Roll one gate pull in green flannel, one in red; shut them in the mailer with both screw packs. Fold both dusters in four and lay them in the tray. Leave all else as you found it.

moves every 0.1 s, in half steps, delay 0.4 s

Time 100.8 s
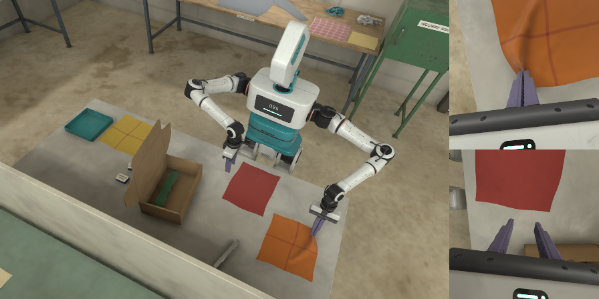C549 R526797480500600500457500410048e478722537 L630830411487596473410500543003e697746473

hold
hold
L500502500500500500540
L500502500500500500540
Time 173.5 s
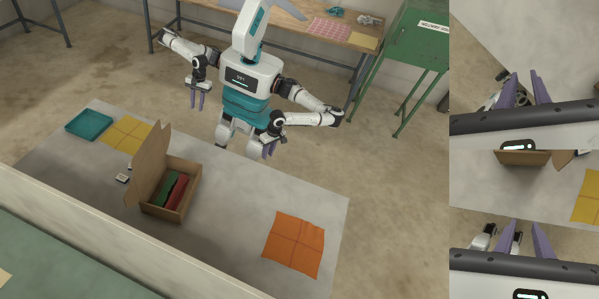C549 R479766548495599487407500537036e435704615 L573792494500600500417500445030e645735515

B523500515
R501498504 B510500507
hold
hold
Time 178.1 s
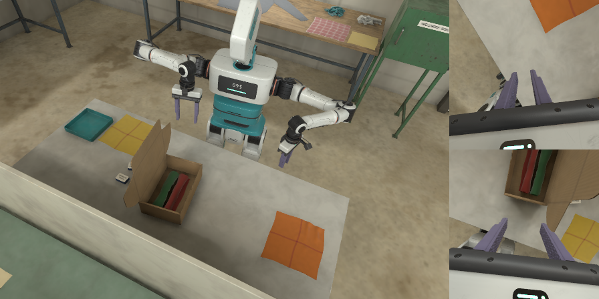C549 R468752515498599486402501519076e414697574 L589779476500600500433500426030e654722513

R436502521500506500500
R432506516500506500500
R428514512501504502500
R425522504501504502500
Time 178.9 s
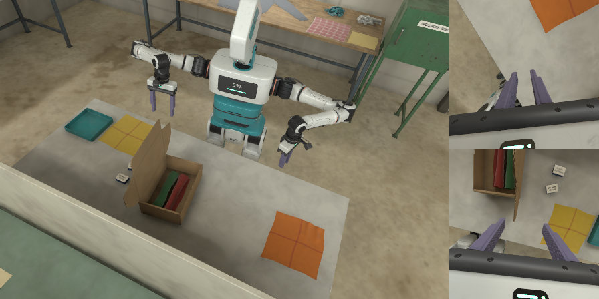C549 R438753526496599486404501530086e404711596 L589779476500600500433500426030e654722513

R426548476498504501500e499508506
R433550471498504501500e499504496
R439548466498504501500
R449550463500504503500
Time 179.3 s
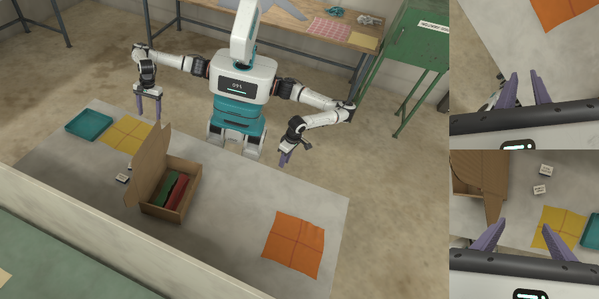C549 R421760524496599487405500532086e403718601 L589779476500600500433500426030e654722513

R458550461
R469548459498502501500
R477546457498504501500
R482548456
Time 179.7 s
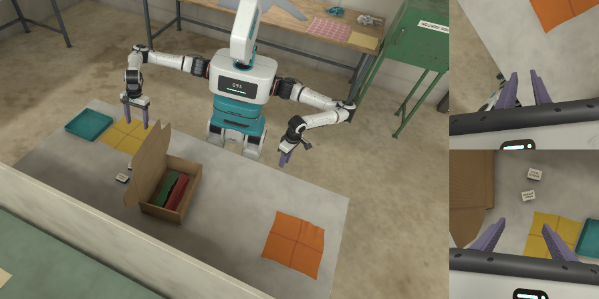C549 R404773517496599487406500535086e403720598 L589779476500600500433500426030e654722513

R482550456498502501500
R481552454
R479552453497502500500
R480554450e510504447
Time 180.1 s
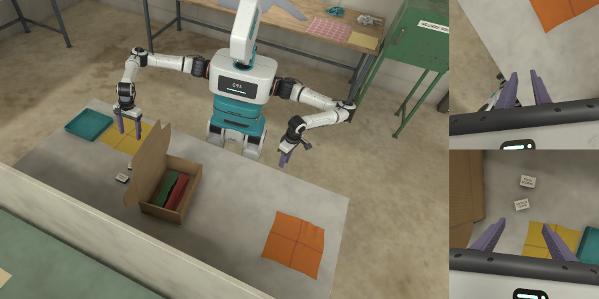C549 R398782509495599488407500537086e403720593 L589779476500600500433500426030e654722513

R481556449498502501500
R480558447
R480560447498502501500
R481558449
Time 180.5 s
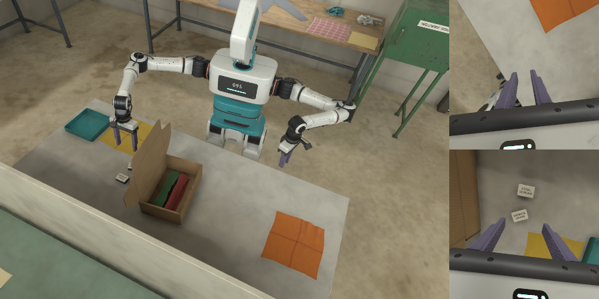C549 R393795498495599487408500539086e405722580 L589779476500600500433500426030e654722513

R485552454498502501500
R488542464
R491528472
R496514485
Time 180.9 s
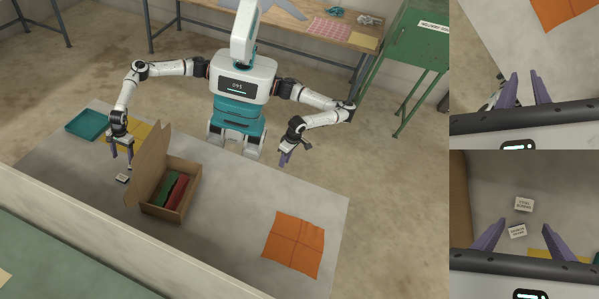C549 R389808487495599488408500540086e409727566 L589779476500600500433500426030e654722513

hold
hold
R499506498
R499514498
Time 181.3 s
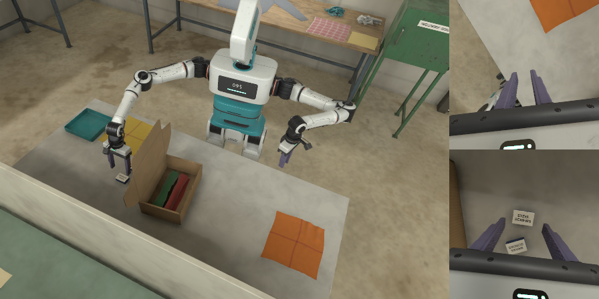C549 R387816481494599488409500541086e413731558 L589779476500600500433500426030e654722513

R500524497
R500530497
R499534496
R498538497
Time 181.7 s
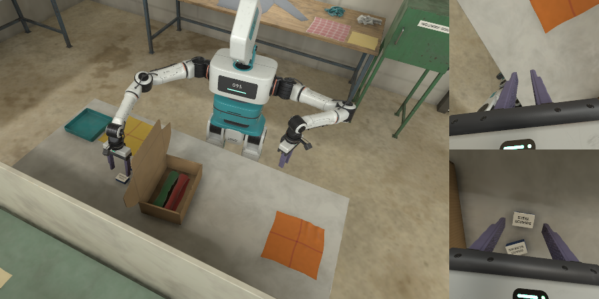C549 R386817480494599487409500540086e413732558 L589779476500600500433500426030e654722513

R499536498
R500534497
R500526497
R499518498
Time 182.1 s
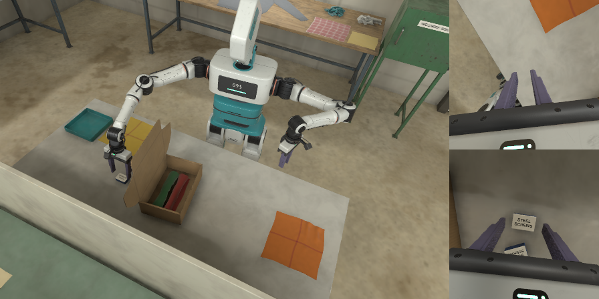C549 R386824479494599487409500540086e415736555 L589779476500600500433500426030e654722513

hold
R500502500
hold
hold
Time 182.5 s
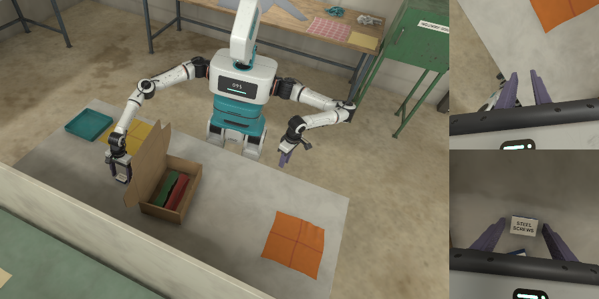C549 R386831479494599487409500540086e416740554 L589779476500600500433500426030e654722513

R499500498500502500495
hold
hold
hold
hold
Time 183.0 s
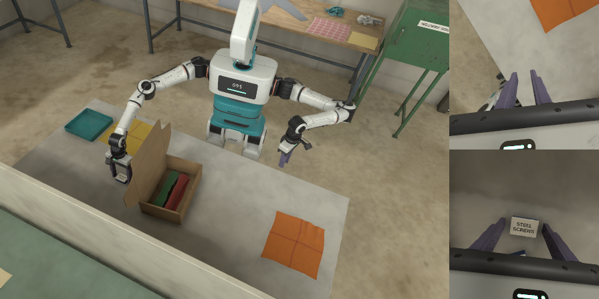C549 R386831479494599487409500541086e416740553 L589779476500600500433500426030e654722513

R500500500500498500495
hold
R500500500500500500495
hold
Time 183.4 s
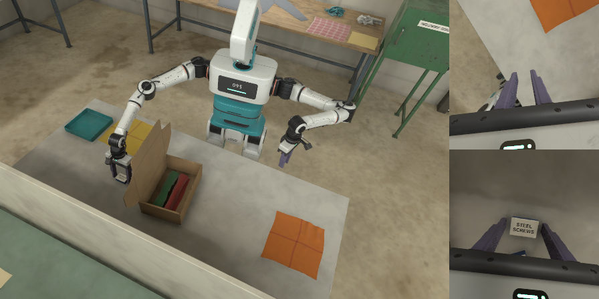C549 R386831479494599487409500541081e416740553 L589779476500600500433500426030e654722513

R500500500500500500495
hold
R500500500500500500495
hold
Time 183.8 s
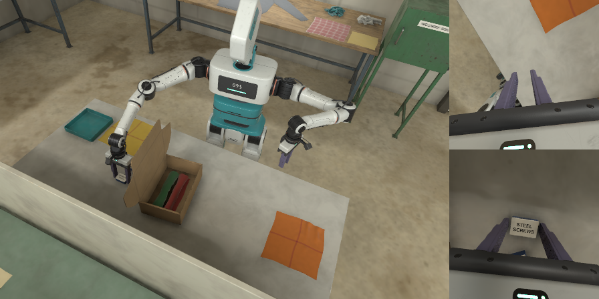C549 R386831479494599487409500541071e416740553 L589779476500600500433500426030e654722513

R500500500500500500495
hold
hold
hold
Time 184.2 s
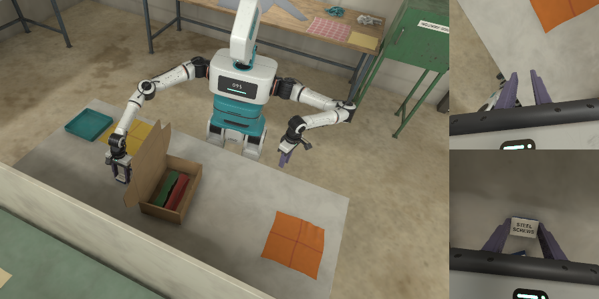C549 R386831479494599487409500541061e416740553 L589779476500600500433500426030e654722513

R500500500500500500495
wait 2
R501484504
R503468508
R504448512
R506434518
R508424524
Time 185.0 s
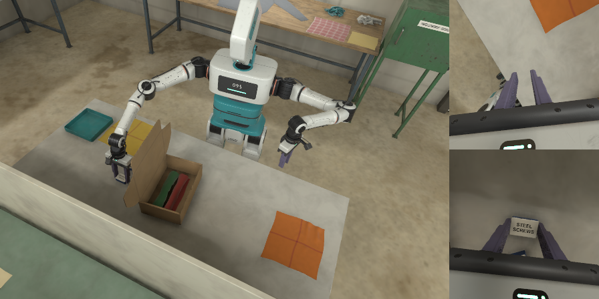C549 R386831479494599487409500541059e416740553 L589779476500600500433500426030e654722513

R510424530
R513428533502504499500e482454546
R515432536502508499500
R520434543502508499500
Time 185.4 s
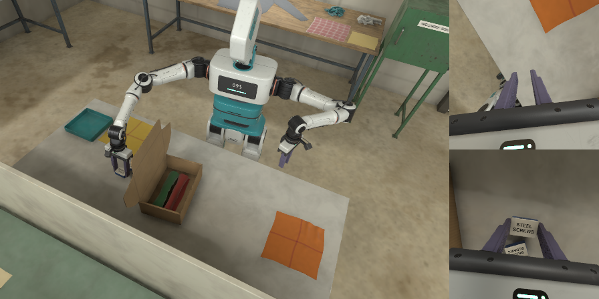C549 R388817482493599487409499541059e411731562 L589779476500600500433500426030e654722513

R523436550502510499500
R525438556502510499500
R530440560502510499500
R534440562502512499500
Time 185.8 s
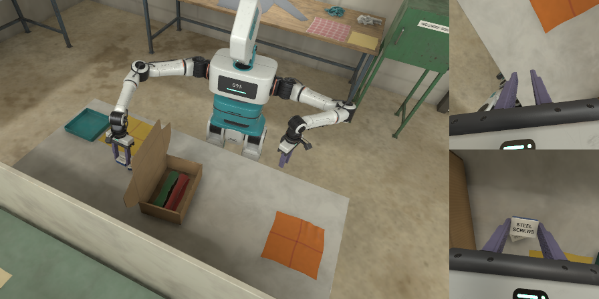C549 R391801490493599487410499545059e407722573 L589779476500600500433500426030e654722513

R535442563500512497500
R537446565502510499500
R539448565502510499500
R541450561502510499500
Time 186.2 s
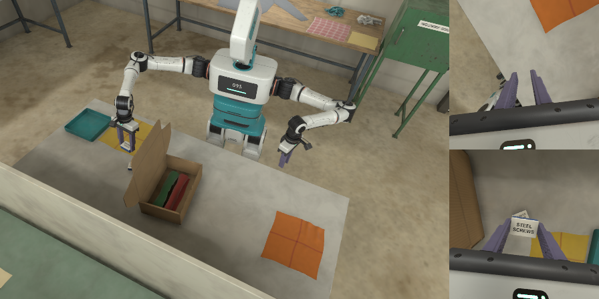C549 R397788503492599488415500552059e404719587 L589779476500600500433500426030e654722513

R541454557503510498500
R540456553503512498500
R541458547502512499500
R547460542502514499500
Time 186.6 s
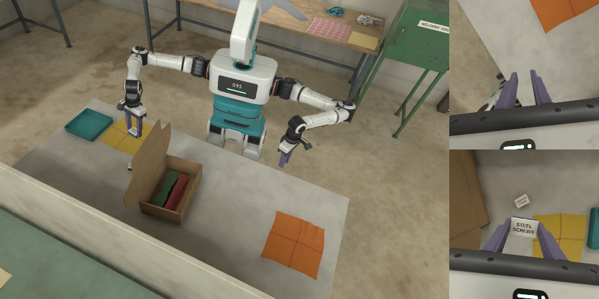C549 R404778516491599487418500558059e403720597 L589779476500600500433500426030e654722513

R556460538502518499500
R568462534502520499500
R579462528502520499500e503470488
R588464524502520499500e506458478
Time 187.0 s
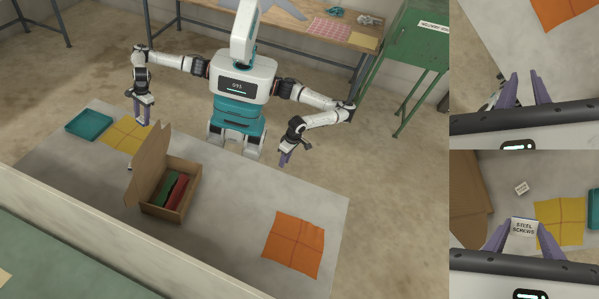C549 R415767528490599489425500566059e403722605 L589779476500600500433500426030e654722513

R592466518502520499500
R590472510503518498500
R588478501502518496500
R582488493500520497500
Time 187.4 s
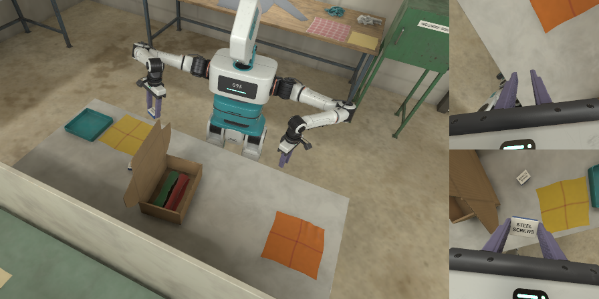C549 R428760534489599490434500575059e403719604 L589779476500600500433500426030e654722513

R577496482500524497500
R574510472502526496500e530448437
R572522463500526497500
R569534455500528497500
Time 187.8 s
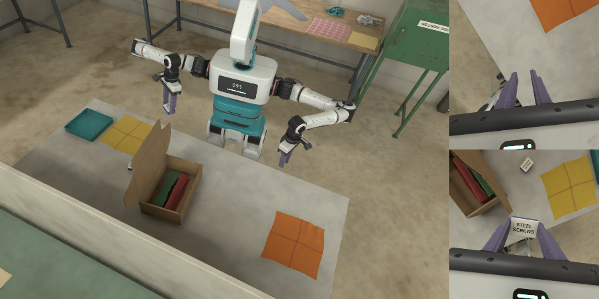C549 R449754535487599492448500585059e407705593 L589779476500600500433500426030e654722513

R567544449499528496500
R563552445499528496500
R559554443498528497500
R552556443498528497500
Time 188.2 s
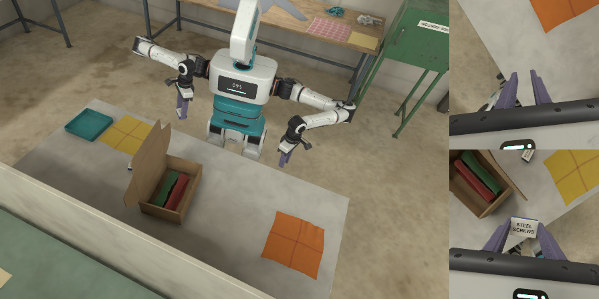C549 R463758529487599495463499593059e412697581 L589779476500600500433500426030e654722513

R545558443499528496500e543504435
R532556446500526497500
R519550446499524498500
R509546446498520497500
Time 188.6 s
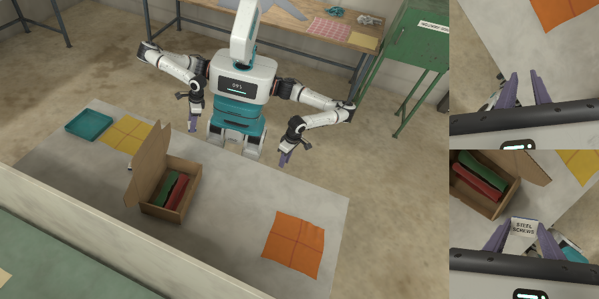C549 R476769518488599498484500599059e422693563 L589779476500600500433500426030e654722513

R502544443498518497500
R496544438499516498500
R492544430497514500500
R489542426497514500500
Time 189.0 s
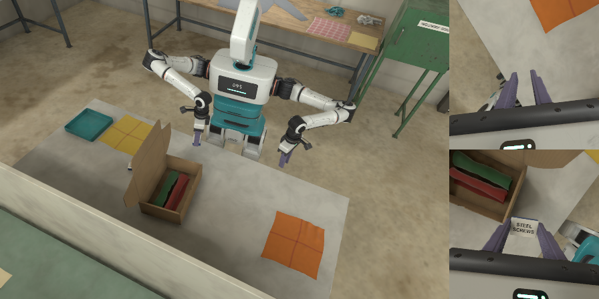C549 R482780506489599501504499600059e430695550 L589779476500600500433500426030e654722513

R485542424499514498500
R482540426499514498500
R481536429497512500500
R484528442497510500500
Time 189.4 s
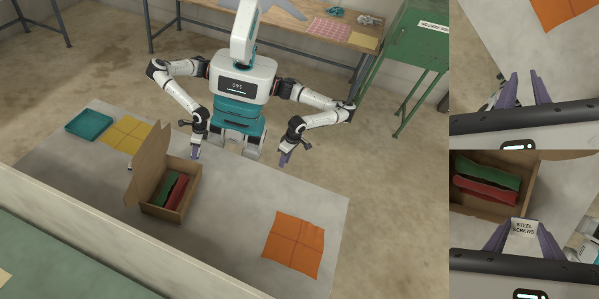C549 R481790492491600502516500599059e435702542 L589779476500600500433500426030e654722513

R487518460498506501500
R493508480498502501500
R498502494
hold
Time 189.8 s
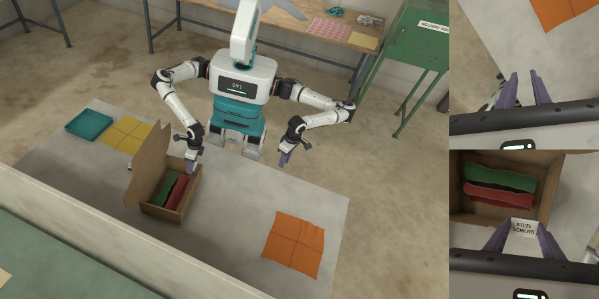C549 R477799475492600503527499596059e442712533 L589779476500600500433500426030e654722513

hold
R500508500
R500518500
R499530498
R499538498
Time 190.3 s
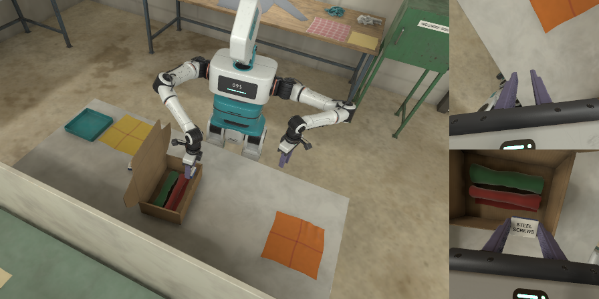C549 R476800473491600503528500596059e443713532 L589779476500600500433500426030e654722513

R499546498
R500548497
R500548497
R499548498
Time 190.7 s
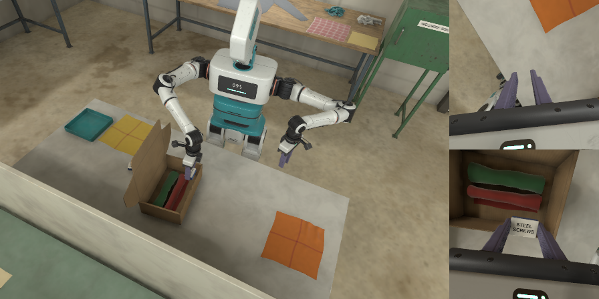C549 R476805472491600503528500596059e444716531 L589779476500600500433500426030e654722513

R499548498
R499548498
R500546497
R499542498
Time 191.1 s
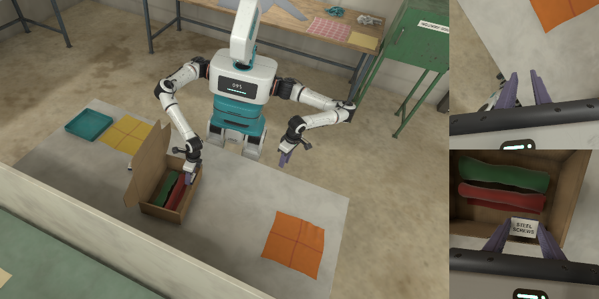C549 R476814472491600503528500596059e444721530 L589779476500600500433500426030e654722513

R499532498
R500522500
R500510500
hold
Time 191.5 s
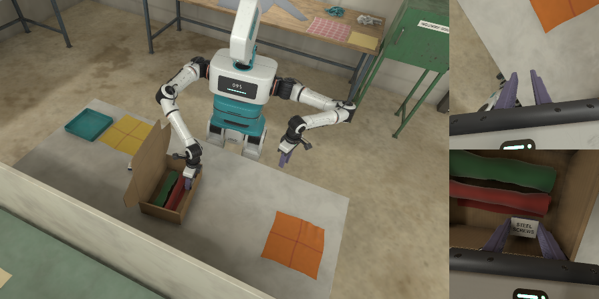C549 R476825472491600503528500596059e446727528 L589779476500600500433500426030e654722513

hold
R500500500
R500500500500500500512
hold
